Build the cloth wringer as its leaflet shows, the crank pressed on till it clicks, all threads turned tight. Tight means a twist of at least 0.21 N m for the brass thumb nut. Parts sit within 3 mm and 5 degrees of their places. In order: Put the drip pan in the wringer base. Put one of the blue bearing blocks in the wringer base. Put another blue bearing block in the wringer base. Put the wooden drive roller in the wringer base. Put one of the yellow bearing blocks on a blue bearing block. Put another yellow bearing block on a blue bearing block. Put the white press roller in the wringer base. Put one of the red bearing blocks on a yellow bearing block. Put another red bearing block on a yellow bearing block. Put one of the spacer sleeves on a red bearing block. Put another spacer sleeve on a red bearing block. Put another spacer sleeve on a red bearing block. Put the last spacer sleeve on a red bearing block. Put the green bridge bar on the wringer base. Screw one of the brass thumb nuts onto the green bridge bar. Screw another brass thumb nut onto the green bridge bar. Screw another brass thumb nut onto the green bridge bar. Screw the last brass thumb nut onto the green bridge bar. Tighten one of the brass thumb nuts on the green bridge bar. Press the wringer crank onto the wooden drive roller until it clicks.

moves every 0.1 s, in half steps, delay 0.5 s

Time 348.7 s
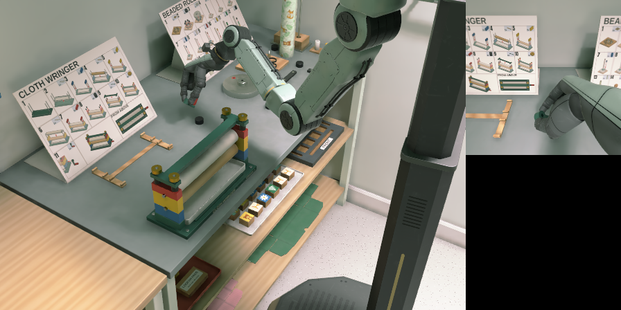C538 R465752643469582452437520575006t520539648i521573651m508554576r487551567e547726581

R576510440467498515500
R570512447466500513500
R564516452468500512500
R556520458468500512500
R545524464467500510500
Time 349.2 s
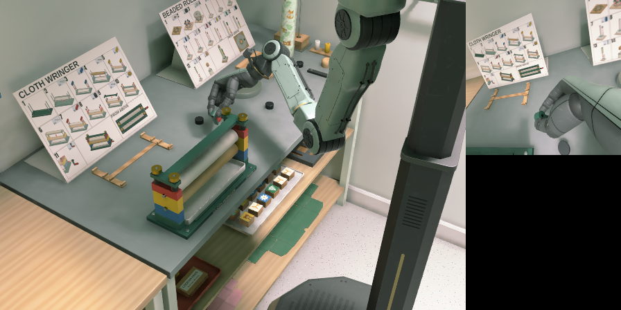C538 R488753624459559431432530567006t520539648i521573651m508554576r487551567e562734568

R535528471467502510500
R524528480471502509500
R513524490478502505500
R505516498488502503500
R502506499496500500500
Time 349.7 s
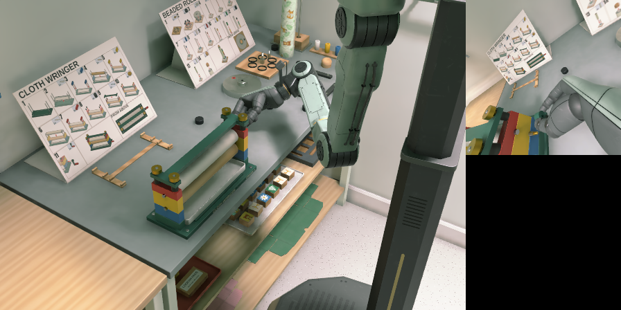C538 R505755610452531418428539557006t520539648i521573651m508554576r487551567e570737556

hold
hold
hold
R498500501502500499500t502517495i503482494
R497502499505498498500i503482493
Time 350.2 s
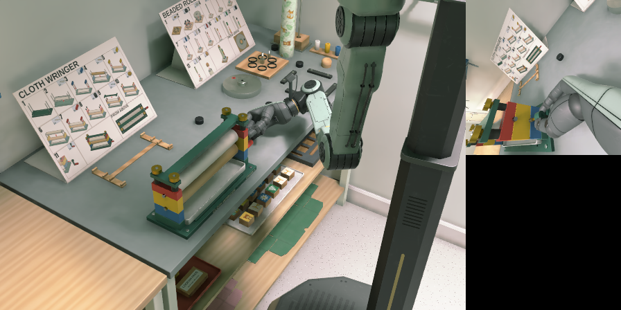C538 R510760606449511415426545550006t520539648i521573651m508554576r487551567e571737554

R496502495505498496500
R494502492
R496500491
R496500491
R494500492
R494500492
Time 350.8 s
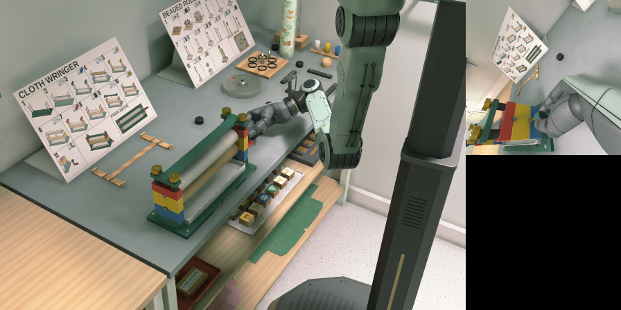C538 R509760606450513415426545550005t520539649i521572650m508554576r487551567e571737554

R494500492
R494500492
R494500492
R494500492
R497500493
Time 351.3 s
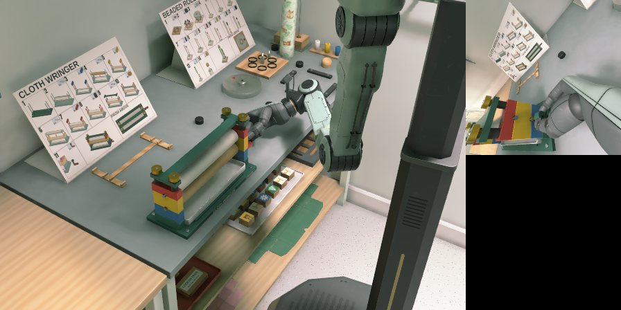C538 R508761604450514414427546550005t520539649i521572650m508554576r487551567e571738552

R498500495
R496500495
R495500494
R497500493
R496500491
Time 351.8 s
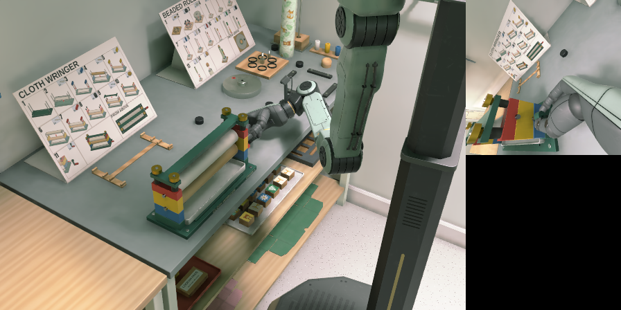C538 R506761602450514414427546550006t520539649i521572650m508554576r487551567e571738550

R493500490
hold
R496500491
hold
hold
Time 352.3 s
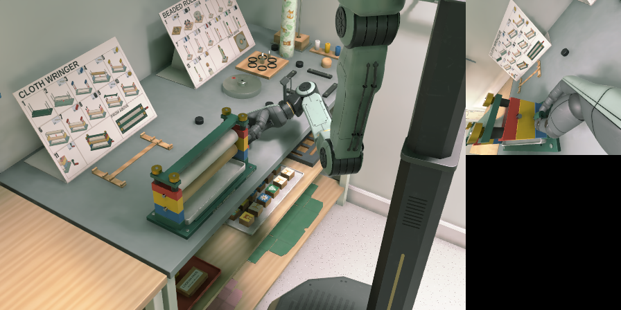C538 R506761601450514415427546550005t520539649i521572650m508554576r487551567e571738549

R500500496
R503500501t504518494
R504500505
R505500506
R504500509
R504500509
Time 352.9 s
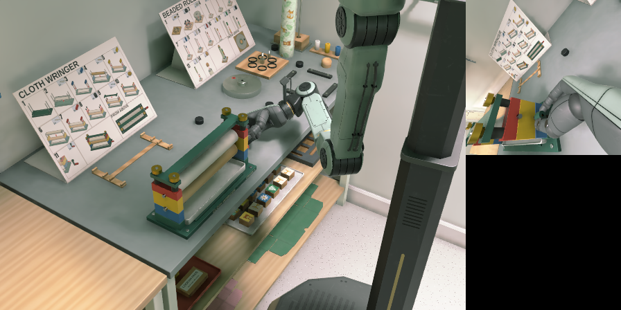C538 R506761600450514415427546550005t519539648i521572650m508554576r487551567e571738548

hold
hold
R502498504
R500498500t501518494
R499500498
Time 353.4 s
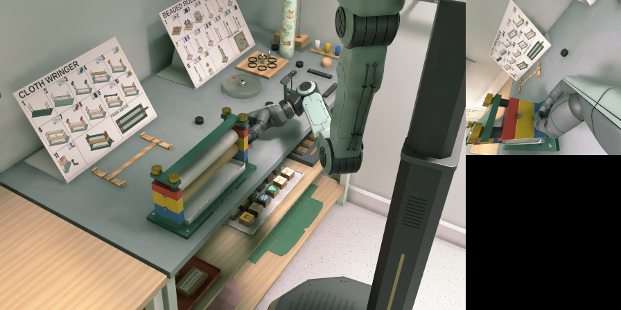C538 R506761601450514414427546550006t521539648i521572650m508554576r487551567e571738550

R497500497
hold
hold
R499500498
hold
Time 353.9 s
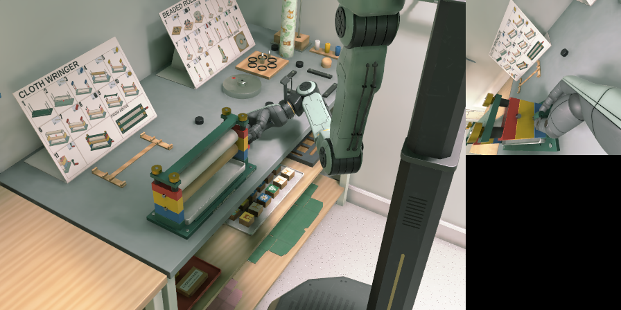C538 R506761601450514414427546550005t520539648i521572650m508554576r487551567e571738549

Rt502513496i502487496
Rt501504499i501495499
Rt500499500i500501500
hold
Ri500501500
Rt500499500
Rt500497500i499503500
Rt500493500i499507500m500498503r500499504
Rt500490500i498510499m500499505r500497507
Ri499509500m500499509r500498509
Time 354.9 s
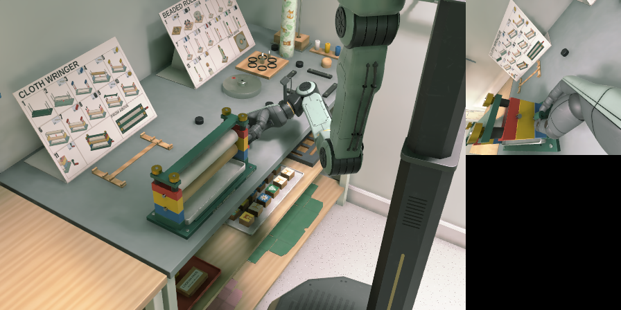C538 R506761601450514414427546550008t520537648i521575650m508554576r487551567e571738549

Rm500500508r500499507
Rm500501505r500500505
Rm500500503
Rm500500503r500500502
R501498502
R509492516m500500502
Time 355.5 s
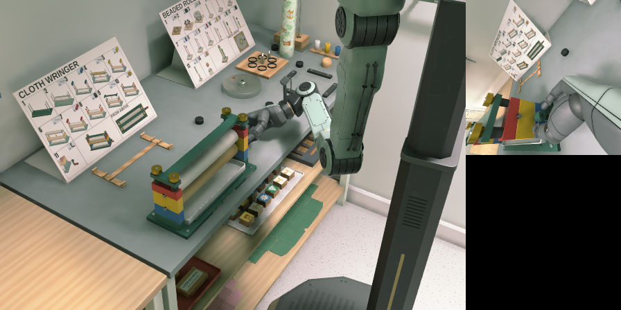C538 R506761601450514414427546550023t519527649i520586650m508552583r487549575e571738549

R516482530
R508464542
R495450548
R487452541
R485464526
R490480511
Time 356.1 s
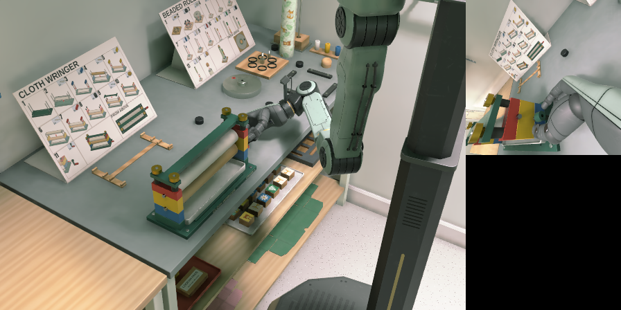C538 R507760602450514415427546550025t519526648i520587650m508553588r487549580e571738550

hold
hold
R500500500
hold
hold
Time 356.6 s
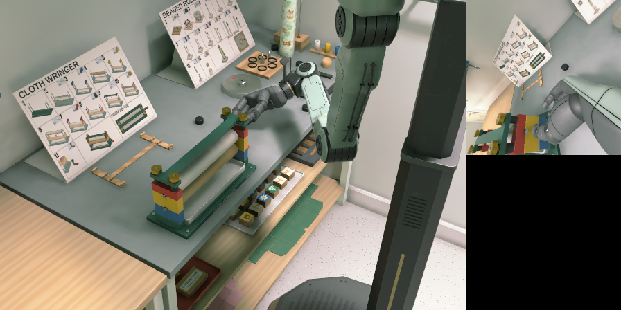C538 R506749613450514414427546550025t519526648i520587650m508552589r487549580e570736561

hold
hold
hold
hold
hold
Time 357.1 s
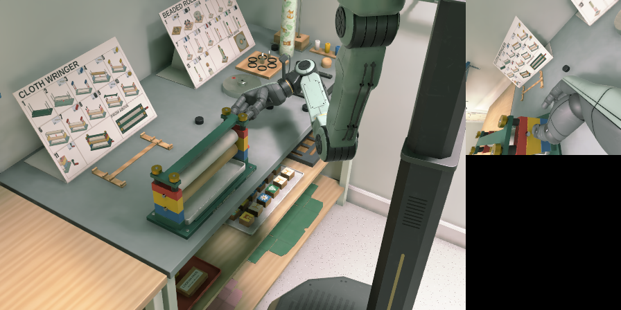C538 R505748613450514414427546550025t519526648i520587650m508552589r487549580e570736561

hold
hold
hold
